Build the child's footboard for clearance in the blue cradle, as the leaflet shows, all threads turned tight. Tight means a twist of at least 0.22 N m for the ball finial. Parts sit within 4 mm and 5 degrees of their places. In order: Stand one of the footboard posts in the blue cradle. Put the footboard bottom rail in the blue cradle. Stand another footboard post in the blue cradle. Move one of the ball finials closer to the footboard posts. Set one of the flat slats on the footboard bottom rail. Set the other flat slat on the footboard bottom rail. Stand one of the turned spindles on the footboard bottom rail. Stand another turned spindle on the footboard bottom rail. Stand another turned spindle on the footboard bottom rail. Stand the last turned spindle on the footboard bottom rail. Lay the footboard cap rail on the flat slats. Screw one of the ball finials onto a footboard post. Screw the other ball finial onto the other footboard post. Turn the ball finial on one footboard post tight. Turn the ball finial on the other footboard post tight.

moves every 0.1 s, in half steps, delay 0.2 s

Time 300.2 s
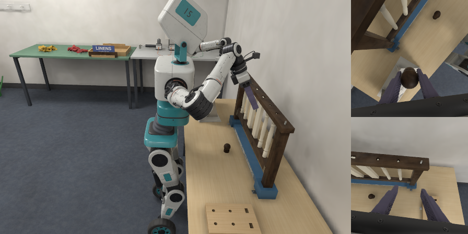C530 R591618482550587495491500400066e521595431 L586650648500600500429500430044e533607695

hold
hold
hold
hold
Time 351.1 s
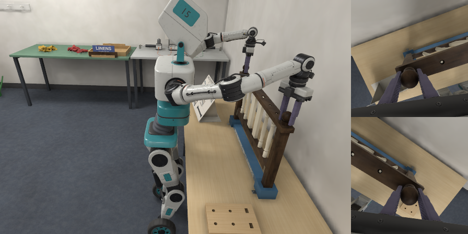C530 R626633469501600500531499405044e555589454 L629633648499600500470500405044e559585667

R498498502502606502500 L500498500498608500500
R498498500502608500500 L498498500500608500500
R500498502502608500500 L500498500500608500500
R500498502502608500500 L500498500500608502500
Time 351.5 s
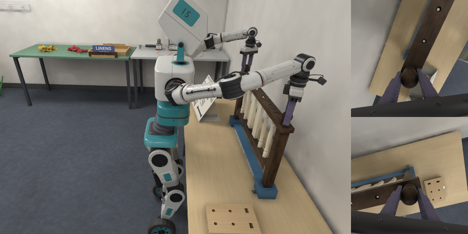C530 R625633469500600500451500413044e555587455 L629633648500600500409500458044e559586668

R500498502502608500500 L500498500500606502500
R500498502500608500500e494488502 L498498500500606500500e500500500
R500498500500608500500 L498498500500608500500
R498498500500604500500 L500498500500604500500
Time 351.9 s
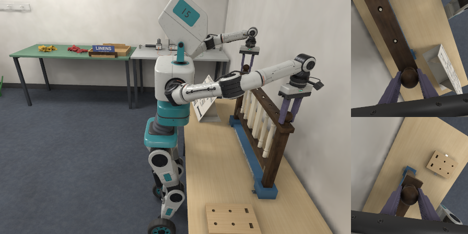C530 R625633469500600501402500478044e555586455 L629633648500600500408500538044e560588668

R498498500500598500500 L500498500500592502500
R500498500500572502500 L500498500500566500500
R500498500500534502500 L498498500500530500500
hold
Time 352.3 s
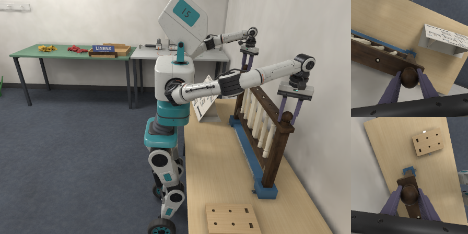C530 R625633469500600501414500551044e554584455 L629633648500600500457500590044e560589668

hold
hold
L500498500
hold
R496496500
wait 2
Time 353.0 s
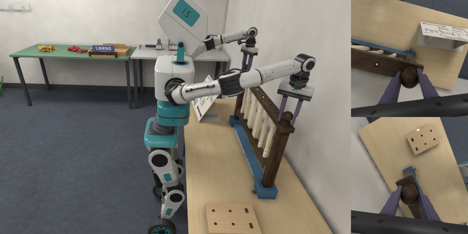C530 R626633469500600501419500558044e554584455 L629633648500600500464500593044e560589668

hold
R498494500500500500511 L498498500500500500511
hold
hold
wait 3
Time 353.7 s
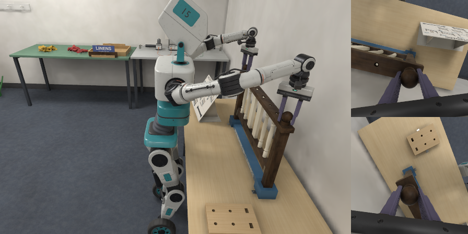C530 R625633469500600501419500558044e554584455 L629633648500600500464500593044e560589668

R500504500500476502500 L502502500500476500500
R500504500500432500500 L502502500500434500500
R500502500500402500500 L500500500500404500500
R500500500500394500500 L498498500500394500500e496488498
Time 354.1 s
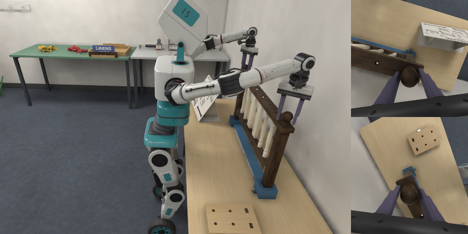C530 R625632469500600501415500552055e554584455 L628633648500600500457500590055e560589668

R500500500500394498500 L500500500500394500500
R500500500500394498500e498500498 L500500500500396500500
R500500500500394500500 L500500500500396500500
R500498502500394500500 L500500500500394500500
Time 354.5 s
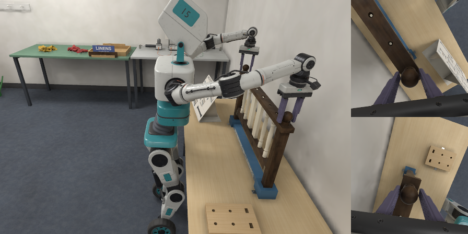C530 R625632469500600501403500477055e554586455 L629633648500600500406500534055e560587668

R500500500502394498500 L500500500500394500500
R500500498502394498500 L500500500500394500500
R500500500500394500500 L500498498500394500500e496488498
R500500500500394500500 L500500500500394500500
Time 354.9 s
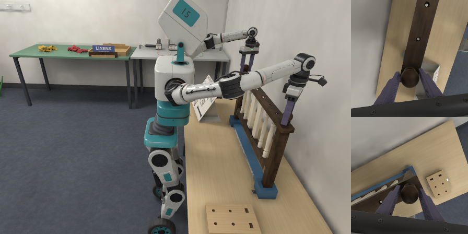C530 R625632469500600501451501413055e555587455 L628633648499600500411500455055e559587667

R500500500500394498500 L500500500502396500500
R500500500500394498500 L500500500500396500500
R500500500500394500500 L500498500500394500500
R500500500500394500500e500500502 L500500502500394500500
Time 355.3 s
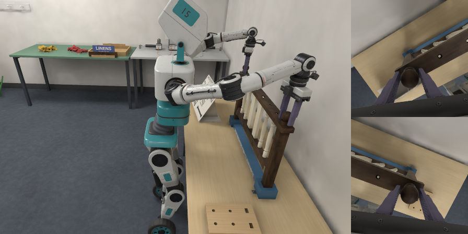C530 R625632469500600501530501405055e555588454 L628633648499600500471500404055e559585667

R500500500500394498500 L500500500502394500500e498488494
R500500500502394498500 L500500498502394500500
R500500500500394500500 L500500500500394500500
R500500500500394500500 L500500500500396500500
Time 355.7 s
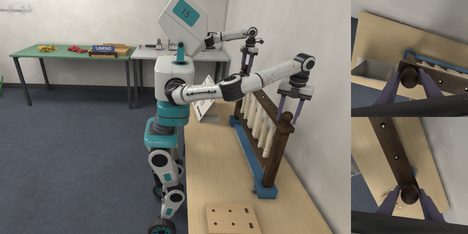C530 R625632469500600500590500457055e555589454 L628633648499600500550501414055e558583666

R500500502500394500500 L500500502500396500500
R500500498500394500500 L500500500500394500500e496486494
R500500498500394498500 L500500500500394500500
R500500500500394498500 L500498500502394500500
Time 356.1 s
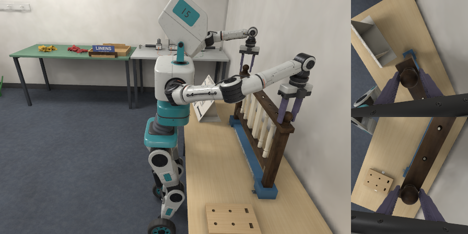C530 R625632470500600501593500537055e556590454 L628633648499600500597501477055e558582666

R500500500500418500500 L500500500502420500500
R500500500500460500500 L500500498500462500500
hold
hold
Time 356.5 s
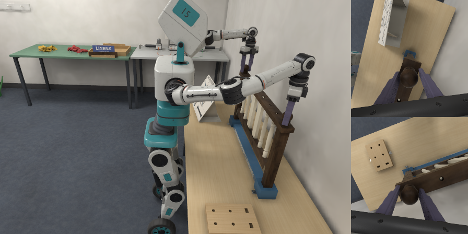C530 R625632469500600501543499590055e557591454 L628633648500600500587500549055e557579665

hold
hold
R502502502
hold
hold
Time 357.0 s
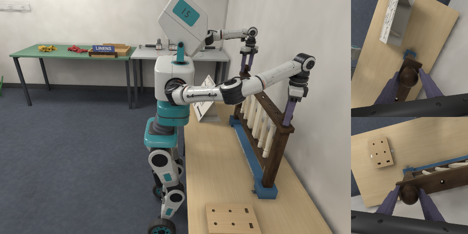C530 R625632469500600501539499592055e556592454 L628633648499600500585500552055e557579665

hold
R500500498500500500460 L500500500500500500460
R500500498500500500460 L500500500500500500460
R500500500500500500460 L500500500500500500460
hold
R500500500500500500460
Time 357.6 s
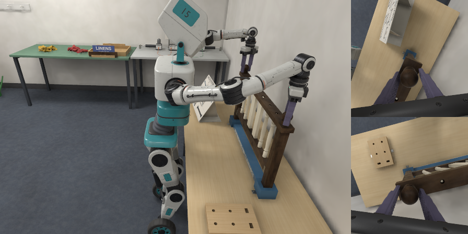C530 R625632469500600501539499592055e557592454 L628633648499600500585500552055e557579665

R500500500500500500490 L500500500500500500490
R500500500500526502490 L500500500500526500490
R500500500500570502490e496492502 L500500500500570500490
R500500500498598502500 L500500500500598500500
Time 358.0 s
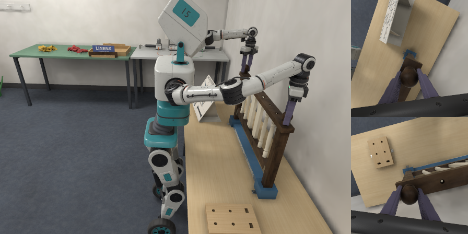C530 R625632469500600501542499591044e557592454 L628633648499600500587500550044e557579665

R500500500498606502500 L500500500500606500500
R498500500498608502500 L502500500498606500500
R498500500500608502500 L502500500498608500500
R498500500500608504500 L500500500500608500500e500504502
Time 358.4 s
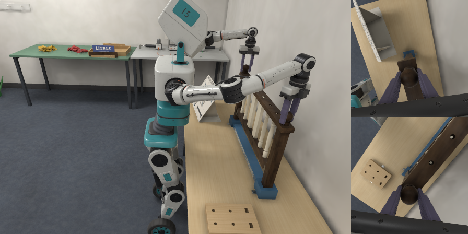C530 R626632469501600501592499539044e556590454 L628633648499600500598501479044e558581666

R498500500500606504500 L500500500500608500500
R498500500500606504500e500488506 L500500500498608500500
R498500500500608504500 L500500500498608500500
R498500500502608504500 L500500500498608500500
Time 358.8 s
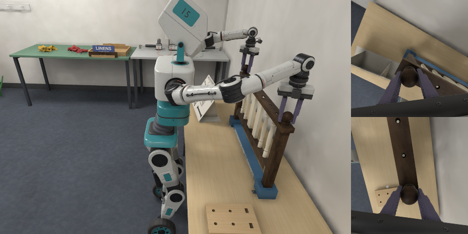C530 R626632469501600501591499459044e556590454 L628633648499600500550501413044e558583666

R498500500502608502500 L500500500498606500500
R498500502504588502500 L500500500498588500500
R498500502504552502500 L500500498498552500500
R500500502504528502500 L500498498500528500500
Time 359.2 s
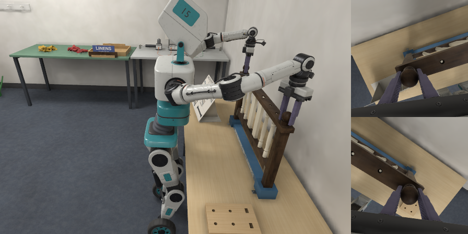C530 R626633469501600499533499406044e555588454 L628633648499600500472500404044e559585667

R500500502504522502500 L500498498500522500500
R498500502504522500500 L500498498498522500500
R498500502504520500500 L500498498498520500500
R500500502504530500500 L500498498498530500500
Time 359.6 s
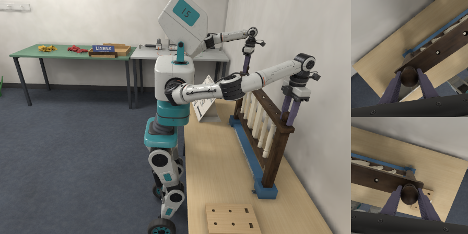C530 R625633469500600499509499400044e556588455 L628633648499600501450500413044e559586667

R500500502504548500500 L500498498498548500500e496498500
R500500502504550500500 L500498498498550500500
R500500502504536500500 L500498498498536500500
R500500502504524500500 L500498498498524500500
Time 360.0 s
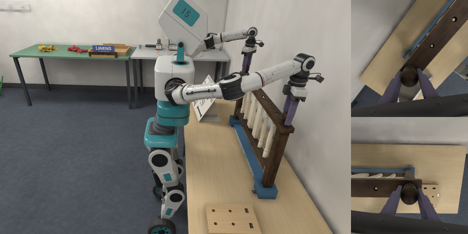C530 R625633469500600499480499402044e555588455 L628633648500600501428500431044e559586667

R500500502504520500500 L500498498500520500500
R500498502502520498500e494492498 L500498498500520500500
R500498502502520498500 L500498498500522500500
R500498502502520498500 L500498498500522500500
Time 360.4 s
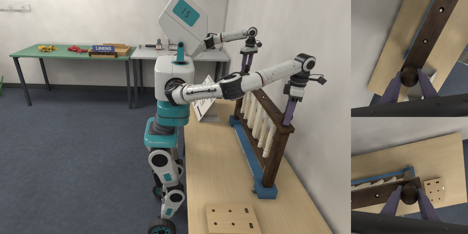C530 R625633469499600500461499408044e556588455 L628633648500600500415500447044e559586668

R500498502502522500500 L500498498500520500500
R500498502502522500500 L500498498500520500500
R498498502502520498500 L500498498500522500500
R498498502502520498500 L500498498500522500500
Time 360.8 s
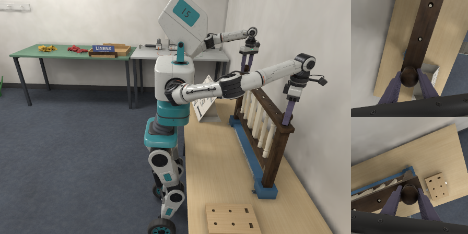C530 R626633469499600500447499415044e555586455 L628633648500600500408500461044e559586668

R500498502502522500500 L500498498500522500500
R500498502502522500500 L500498498500522502500
R500498502502522498500 L500498498500522502500
R500500500500496500500 L500500500500496500500
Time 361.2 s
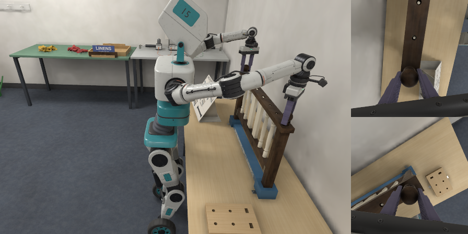C530 R626633469499600500434500425044e555586455 L628633648500600501403500477044e559587668

hold
L500500500
hold
hold
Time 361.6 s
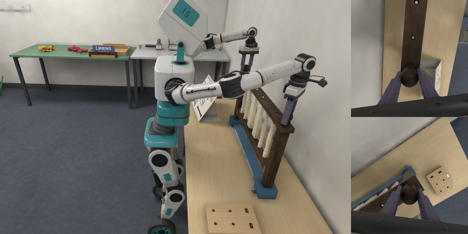C530 R626633469499600500433499425044e555586455 L628633648500600501403500478044e559587668

R500500500500518500500
R500500500500538500500
R500500500500544500500
R500500500500538500500
R500500500500530500500
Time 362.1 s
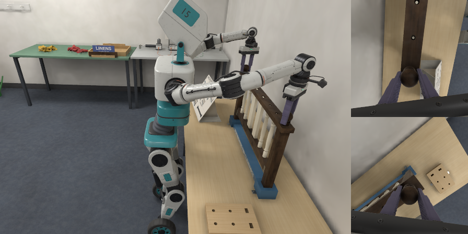C530 R625633469499600500424500434044e555586455 L628633648500600501403500477044e559587668

R500500500500524500500
R500500500500516500500
hold
hold
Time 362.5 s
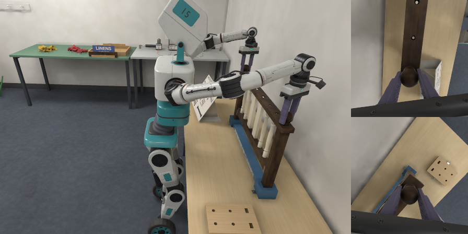C530 R625633469499600500413500451044e555586455 L628633648500600501403500477044e559587668

L500500500500526500500
L500500500500554500500
L500500500500562500500
L500500500500564500500
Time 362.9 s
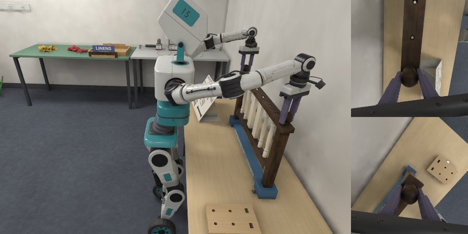C530 R625633469499600500412500453044e555586455 L628633648500600501401500485044e559587668

L500500500500564500500
L500500500500562500500
R500500500500500500500 L500500500500494500500
hold
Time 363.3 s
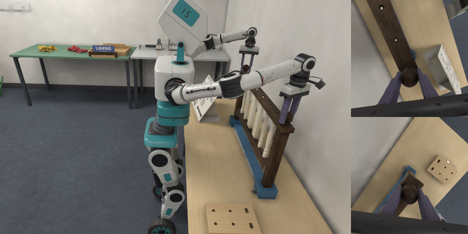C530 R625633470499600500412500453044e555586455 L628633648500600500405500532044e560588668

hold
hold
hold
L500500498500518500500
L500500498500538500500
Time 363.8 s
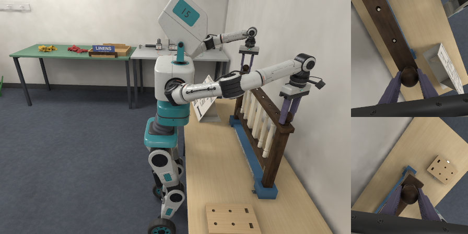C530 R625633470499600500412500453044e555586455 L628633648500600500405500531044e560589669

L500500500500544500500
L500500500500540500500
L500500500500534500500
L498500500500526500500
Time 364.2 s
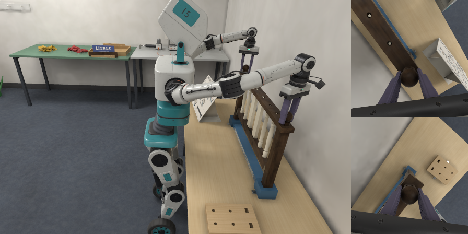C530 R625633470499600500412500453044e555586455 L628633648500600500412500548044e560589669

hold
hold
R500500500500500500524 L500500500500506502524
hold
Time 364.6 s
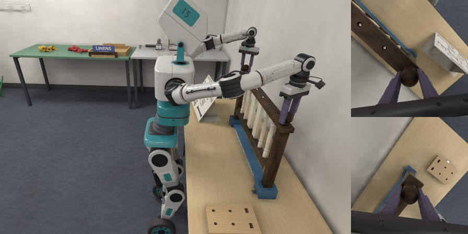C530 R625633470499600500412500453044e555586455 L629633648501600500421500561044e560589669

L498500500502504500500
hold
L500500500
hold
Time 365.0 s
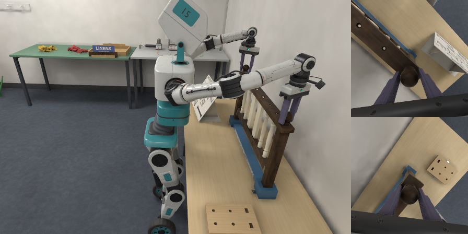C530 R625633470499600500412500453059e555586455 L628633648500600500422500563065e560589669

R500498500 L500498500
R500490500 L500486500
R500476500 L500470500
R500456500 L500448500e501468476
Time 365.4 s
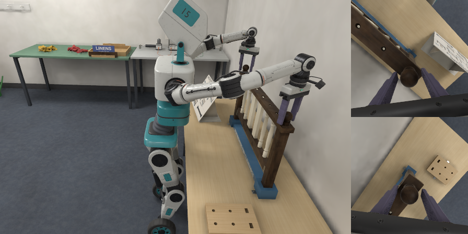C530 R625632469499600500412500453068e555586455 L628633648500600501423500563068e560589669

R500438500 L496430498e497452468
R492432500 L484426496500500498500e483448478
R484436498500502498500 L470436497500500496500e468452497
R468452499e472470493 L446458497502502496500e449464529
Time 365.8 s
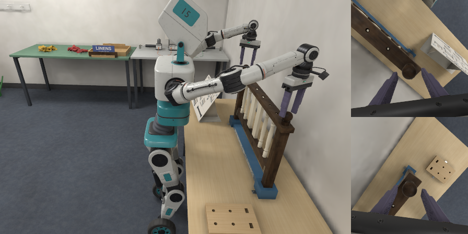C530 R625621470499600501412500453068e556582459 L628620648500600501423500563068e560583664

R454470499500502498500e453468473 L428478500502502496500e433476554
R442488501500504498500e441480455 L422494504500500498500e433488556
R434498504e441496449 L424504506498498502500e443500549
R432504504 L432510506498498506500
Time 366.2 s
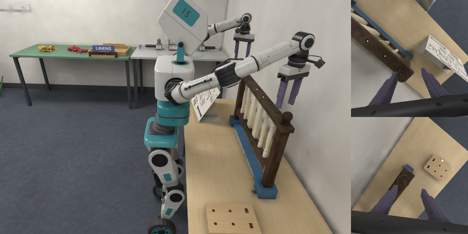C530 R617612469501600500411501454068e550576458 L615612648504600502423502564068e549574669

R436506504500498502500 L442510505
R442506501500496504500 L458508505498500506500
R448506499 L474504503
R464506499500498504500 L488502500
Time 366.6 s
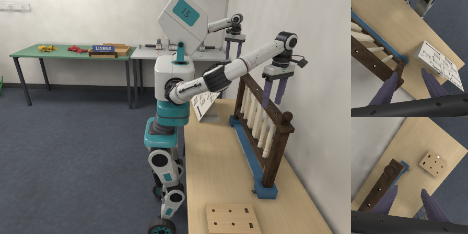C530 R602613470502600500411502454068e538576447 L601614649502600501423501563068e539576679

R480502498
R492500500
R498500500
hold
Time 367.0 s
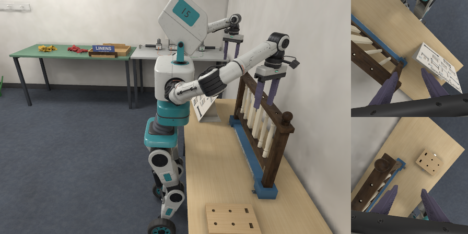C530 R596614470500600500412500453068e533578443 L598614649501600500423500563068e537577681

hold
hold
hold
hold
